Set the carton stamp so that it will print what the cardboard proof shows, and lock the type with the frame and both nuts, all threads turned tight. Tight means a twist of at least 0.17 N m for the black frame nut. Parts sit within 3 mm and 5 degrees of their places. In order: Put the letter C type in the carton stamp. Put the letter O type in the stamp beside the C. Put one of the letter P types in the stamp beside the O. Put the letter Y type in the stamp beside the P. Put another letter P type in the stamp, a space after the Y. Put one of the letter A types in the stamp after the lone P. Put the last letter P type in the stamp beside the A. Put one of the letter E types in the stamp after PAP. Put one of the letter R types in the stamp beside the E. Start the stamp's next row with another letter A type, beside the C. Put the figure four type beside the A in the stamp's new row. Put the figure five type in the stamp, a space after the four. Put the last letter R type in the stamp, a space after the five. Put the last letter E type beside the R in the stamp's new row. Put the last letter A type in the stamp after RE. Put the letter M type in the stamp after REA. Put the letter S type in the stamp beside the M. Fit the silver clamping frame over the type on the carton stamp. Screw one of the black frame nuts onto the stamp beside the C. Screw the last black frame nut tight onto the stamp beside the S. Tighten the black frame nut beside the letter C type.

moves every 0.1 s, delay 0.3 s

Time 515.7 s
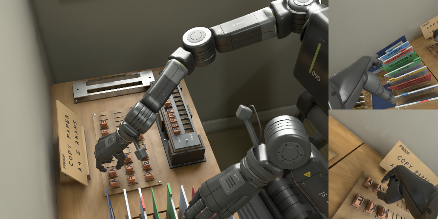C549 R464749405500600500403500476015t515526624i515568626m506543574r490540566l478539560e532686476 L531677336501600500592499538096t515512623i521394624m504394625r487393622l472396602e609677320

hold
hold
Rt500505500i500494500
hold
Ri500494500
Rt500504500i501493500
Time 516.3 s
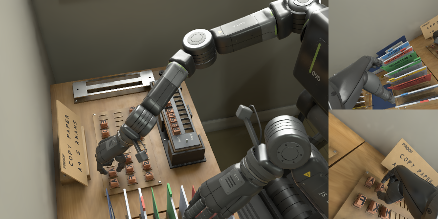C549 R464751405500600500403500476014t515526624i515568626m506543574r490540566l478539560e532687476 L531677336500600500592499538096t515512623i521394624m504394625r487393622l472396602e609677320

Rt500502500i501496499
Rt501507498i502491497m500500498r500500499l501500498
Rt501513496i502487495m500500497r500500497
Rt502515495i502487495m500500497l501500497
Rt502516495i502486495m500500497r500500497
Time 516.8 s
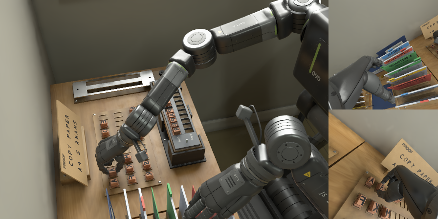C549 R464751405500600500403500476008t515530625i516561626m506543574r490540566l478539560e532687476 L531677336501600500592499538096t515512623i521394624m504394625r487393622l472396602e609677320

Rm500500497r500500497l500500497
Rt501514496m500500497
Rm500500497r500500497l500500498
R501494501m500500497r500500497l500501498
R501485501
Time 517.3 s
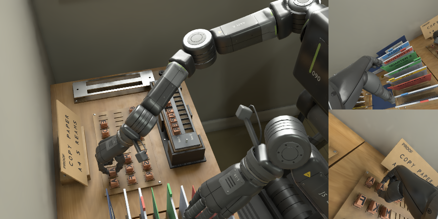C549 R464751405500600500403500476006t515531624i516561625m506544569r490540561l479539555e532687476 L531677336501600500592499538096t515512623i521394624m504394625r487393622l472396602e609677320

R500472501m500500497r499501498l500501498
R500460501
R504451507
R509448515t502514496m500501498r500501499l500501499
R517454526
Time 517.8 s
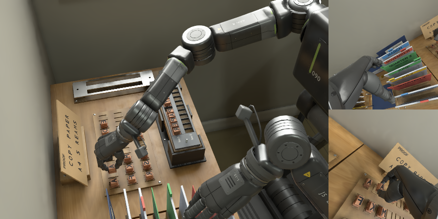C549 R464744405500600500403500476006t515531624i516560625m507544565r490541558l479541553e531684477 L531677336501600500592499538096t515512623i521394624m504394625r487393622l472396602e609677320

R524467538
R530482547r500501499
R533493551
R534498551
R535500552
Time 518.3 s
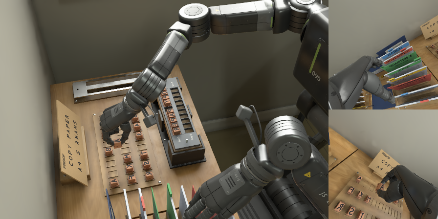C549 R471724416499600500403499476006t515531624i516560625m507545563r490542557l478542551e528674492 L531677336500600500592499538096t515512623i521394624m504394625r487393622l472396602e609677320

R535500551501500499500
R535501551
R534501551
R534501551
R534500550500501499500
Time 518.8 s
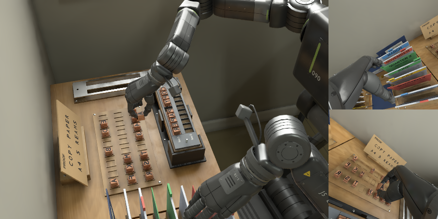C549 R487722441499600500403499476006t515531624i516560625m507545562r490542556l478542551e534673521 L531677337501600500592499538096t515512623i521394624m504394625r487393622l472396602e609677320

R534500550
R534500549
R533500548
R528506540
R520516528
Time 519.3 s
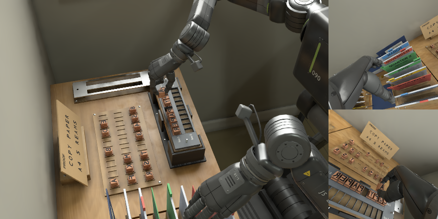C549 R503723467500600500403500477006t515531624i516560625m507545562r490542556l478542551e549671546 L531676337501600500592499538096t515512623i521394624m504394625r487393622l472396602e609677320

R512522515
R505521505501500500500
R501514500
Rt503515496r500501500
hold
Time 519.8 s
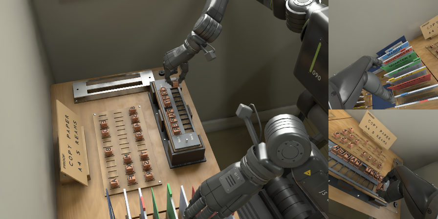C549 R514729482500600500403500477006t515531624i516560625m507545562r490542556l478542551e566668561 L531676337501600500592499538096t515512623i521394624m504394625r487393622l472396602e609677320

hold
hold
hold
hold
R501498498
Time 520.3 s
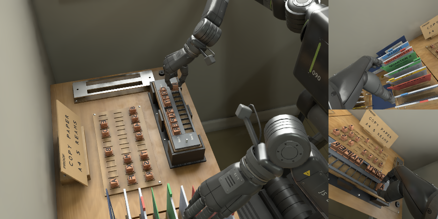C549 R514732482500600501403500477006t517531624i516561625m507545562r490543556l478542551e565669560 L531676337501600500592499538096t515512623i521394624m504394625r487393622l472396602e609677320

hold
hold
R501499500
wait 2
R500500500500498500500
R499500501500497500500
R500501501500497500500t500515495
R501503500
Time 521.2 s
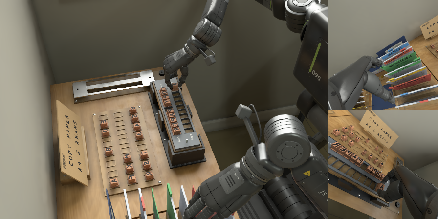C549 R514732481500600501403500477006t517531624i516561625m507545562r490543556l478542551e565669560 L531676337501600500592499538096t515512623i521394624m504394625r487393622l472396602e609677320

R501505500
R501505500
R501504500
R501504500
hold
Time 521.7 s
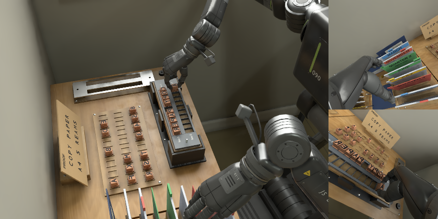C549 R513734482500600501403500474006t516532624i516561625m507545562r490543556l478542551e565669561 L531676337501600500592499538096t515512623i521394624m504394625r487393622l472396602e609677320

R502501500
hold
hold
hold
Rt501507498i501493498
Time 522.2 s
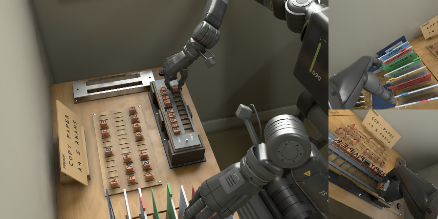C549 R513735482500600501403500474006t516532624i516561625m507545562r490543556l478542551e565669560 L531676337500600500592499538096t515512623i521394624m504394625r487393622l472396602e609677320

Rt500499500i500499500
Ri500501500
Rt500499500i500501500
Rt500498500i500502500
Rt500497500i500503500
Rt500496500i500504500
Rt500498500i500505500
hold
Ri499504500
hold
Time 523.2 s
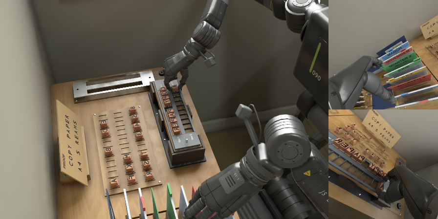C549 R514735482500600501403500474012t516527624i516564625m507545562r490543556l478542551e565669560 L531676337501600500592499538096t515512623i521394624m504394625r487393622l472396602e609677320

hold
R500496500i500503501
R500491500
R498481498i500501501m500500502r500499501l500499501
R495472494i500499500m500499506r500500503l500498504
R487474486m500498507r500498506l500499503
R475487474t499500500i499498499m500499507r500499503l501498503
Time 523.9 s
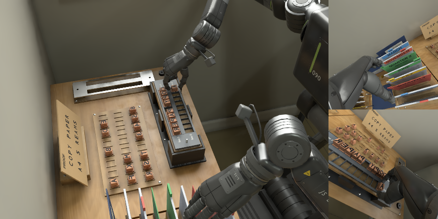C549 R514734482500600501403500474016t516527624i516569626m507545562r490543556l478542551e566669561 L531676337501600500592499538096t515512623i521394624m504394625r487393622l472396602e609677320

R465500466m500500503r500497504l501499504
R461506463m500500502r500498503l501499504e460510464
R462508463m500500502r500499503l500501503
R462508463499501501500r500500502l500500502
R465512465m500500502r500500502
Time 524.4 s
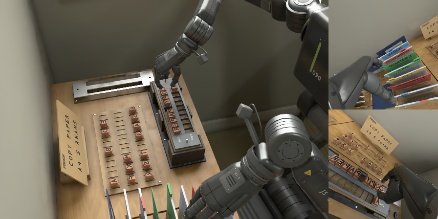C549 R504726473500600501403500474014t515526624i515568625m507543571r490541561l479539556e556671553 L531676337500600500592500538096t515512623i521394624m504394625r487393622l472396602e609677320

R468516468r500500502
R475523474m499501502r500501501
R484528483
R493528492m500501501
R499523497
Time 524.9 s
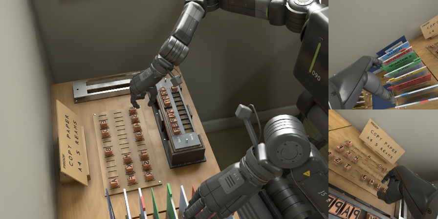C549 R486732455501600500403501475014t515526624i515568625m507543573r490539566l478539560e541676534 L531676337501600500592499538096t515512623i521394624m504394625r487393622l472396602e609677320

R502514499
R502506500
hold
R500499501
hold
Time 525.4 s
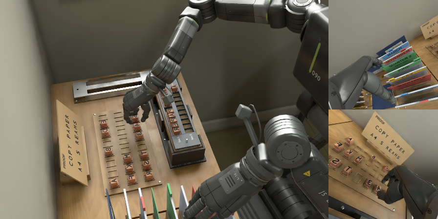C549 R482744450500600500403500475014t515526624i515568625m507544574r490540566l478539560e538682528 L531676337501600500592499538096t515512623i521394624m504394625r487393622l472396602e609677320

hold
hold
hold
R501499501
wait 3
R500505501
R499511501500501500500
R500514501
R501511499
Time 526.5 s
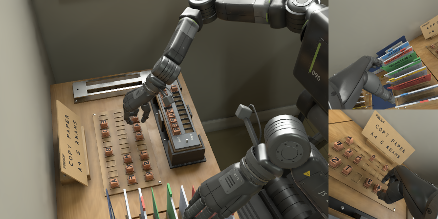C549 R481745450500600500403500475014t515526624i515568625m507544574r490540566l478539560e538682528 L531677337501600500592499538096t515512623i521394624m504394625r487393622l472396602e609677320

R501506499
hold
hold
hold
Rt500504500i500496500
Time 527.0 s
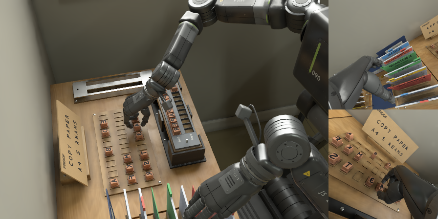C549 R481751450500600500403500476014t515526624i515568625m507544574r490540566l478539560e538685527 L531677337501600500592499538096t515512623i521394624m504394625r487393622l472396602e609677320

hold
R501499500t500504500i500496500
Rt500504500i500496500
Ri500496500
Rt500501500i500499500
Rt501506498i501494498m500500498r500500499l500500499
Rt501511496i502489496m500500497r500500497l501500497
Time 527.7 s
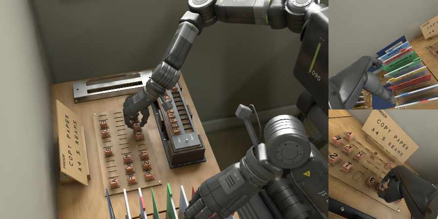C549 R481751450500600500403500476008t515531624i515564625m507544574r490540566l478539560e538685527 L531677337501600500592499538096t515512623i521394624m504394625r487393622l472396602e609677320

Rt501513496i502487496m500500497
Rt501513496i502487496m500500497r500500497l501501497
Rm500500497r500500497l501501497
Rm500500497
R501494500m500500497r500500497l500500498
R501486500
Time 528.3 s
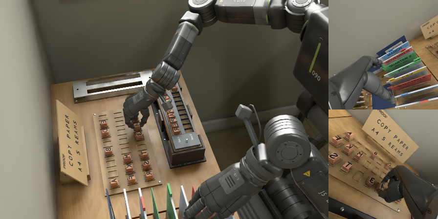C549 R481751450500600500403500476006t515532624i515561625m507544570r490540562l479539556e538685527 L531677337501600500592499538096t515512623i521394624m504394625r487393622l472396602e609677320

R501473501m500500497r499500497l500500498
R500461501
R505452504m500500497r500501498l500501498
R512448510
R523454518
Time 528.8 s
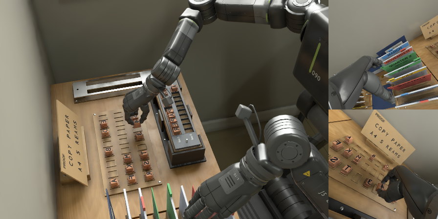C549 R481744450500600500403500476006t515532624i515561625m507544566r490540558l479540553e538683528 L531677337501600500592499538096t515512623i521394624m504394625r487393622l472396602e609677320

R534467527m500501498r499501499l500501499
R543481532500501499500
R547492535
R547499535r500502499
R547501535
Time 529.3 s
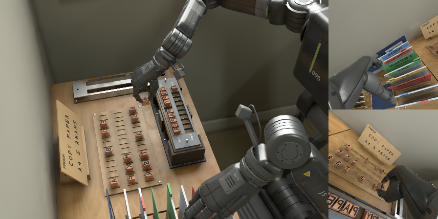C549 R491723459499600500403499476006t515532624i515561625m507545563r490541557l478541551e542674538 L531677337501600500592499538096t515512623i521394624m504394625r487393622l472396602e609677320

R540506529500500500500
R529516520
R516522510
R507521504
R502514500
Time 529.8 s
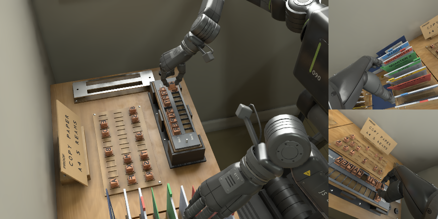C549 R512724475499600500403499477006t515532624i515561625m507545562r490543556l478542551e559670556 L531676337501600500592499538096t515512623i521394624m504394625r487393622l472396602e609677320

R501506500
hold
hold
hold
R500500499
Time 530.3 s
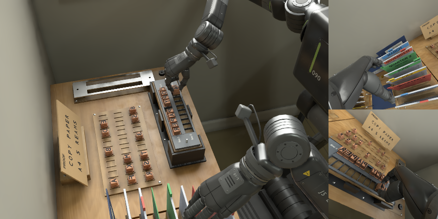C549 R515732477500600500403500477006t515532624i515561625m507545562r490543556l478542551e562671558 L531677337501600500592499538096t515512623i521394624m504394625r487393622l472396602e609677320

R500500498
R500502498
R501503499
R501504500
R501505500
R501504500
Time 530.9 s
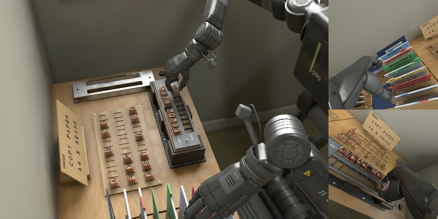C549 R514732476500600500403500477006t515532624i515561625m507545562r490543556l478542551e562671558 L531676337501600500592499538096t515512623i521394624m504394625r487393622l472396602e609677320

R501503499
R502502499
hold
hold
hold
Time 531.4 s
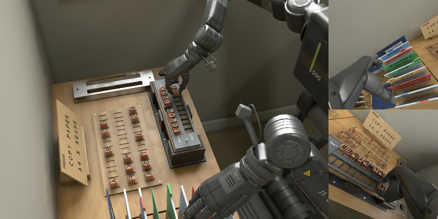C549 R514735476500600500403500477006t515532624i515561625m507545562r490543556l478542551e561672557 L531676337501600500592499538096t515512623i521394624m504394625r487393622l472396602e609677320

Rt501507498i501494498
Rt500500501i500499500
Rt500499500i500501500
Rt500498500i500501500
Rt500498500i500502500
Rt500498500i500502500
Rt500498500
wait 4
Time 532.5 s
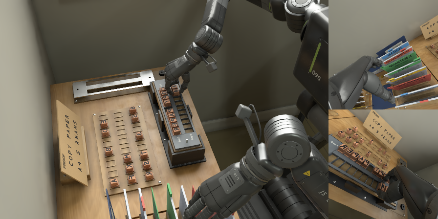C549 R515735476500600500403500477012t515528624i515565625m507545562r490543556l478542551e561672557 L531676337501600500592499538096t515512623i521394624m504394625r487393622l472396602e609677320

hold
R500495500
R501489500i500501500m500499504r500499502l500499501
R497480499t501499500m500499506r500498506l501498505
R490472495i500501500r500499504l500499504e494491497
R477476490t500498500i500501500m499500504r500497504l501499506e485495489
R463490483r500498504
R453504479m500500502l501499504
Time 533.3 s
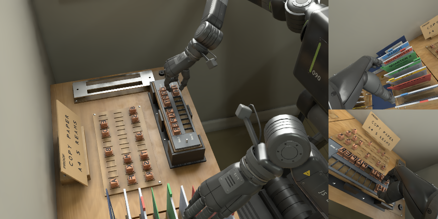C549 R514730476500600500403500477013t515528624i515567625m507544567r490542559l478540554e561671558 L531676337501600500592499538096t515512623i521394624m504394625r487393622l472396602e609677320

R448510477500499500500m500500502l500500502
R450513478m500500502r500500502
R453517479m500500502
R462523483500499501500m500500502
R475529488m500500502r500501501
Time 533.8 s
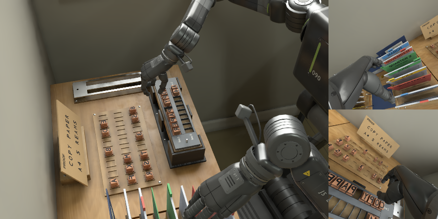C549 R493729467501600500403501476015t515526624i515568625m506544570r490540564l479539559e550672547 L531677337501600500592499538096t515512623i521394624m504394625r487393622l472396602e609677320

R487530494m500500502
R496525498m500500502
R500516499
hold
R501501500
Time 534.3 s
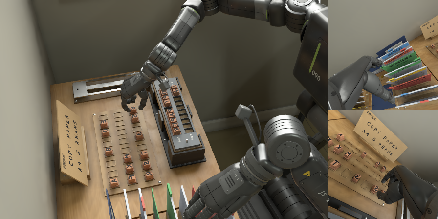C549 R479741460501600500403501475015t515526624i515568625m506543573r490540566l478539559e541679535 L531677337501600500592499538096t515512623i521394624m504394625r487393622l472396602e609677320

hold
hold
R501506501
R500512501501501500500
R500515500
R501512499
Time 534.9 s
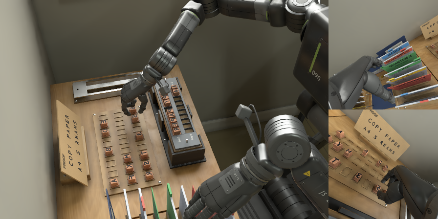C549 R479745460500600500403500475015t515526624i515568625m506543574r490540566l478539559e541681534 L531676337501600500592499538096t515512623i521394624m504394625r487393622l472396602e609677320

R502507499
R502502500
hold
hold
Rt500504500i500496500
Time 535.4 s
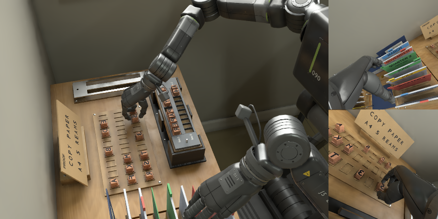C549 R479751460500600501403500476015t515526624i515568625m506543574r490540566l478539559e541683533 L531677337501600500592499538096t515512623i521394624m504394625r487393622l472396602e609677320

hold
Rt500504500i500496500
Rt500504500i500496500
Ri500495500
Rt500499500i500499500
Rt501504499i501494498m500500499r500500499
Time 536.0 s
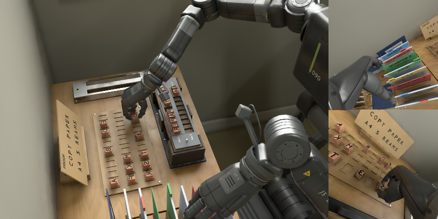C549 R479751460500600501403500476009t515530624i515564625m506543574r490540566l478539559e541683533 L531677337501600500592499538096t515512623i521394624m504394625r487393622l472396602e609677320

Rt501510497i502490496m500500497r500500497l501500497
Rt501515496i502487496
Ri502489497m500500497r500500497
Rt501514496m500500497r500500497l501500498
Ri502487496m500500497l500500498
